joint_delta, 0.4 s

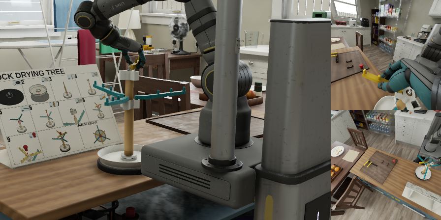R joints -10 20 9 92 141 -103 7, 432 -25 303, 31 -51 -80, -87 -49 -2, 9, tips 12 27 105, 18 49 106, 4 50 105. Torso joints 579. Base. Camera -715 1003 495, 69 -70 -21, -71 -71 2

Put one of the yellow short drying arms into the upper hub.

R504488499483492484473509t501495500i500507500m500506500 B500500500
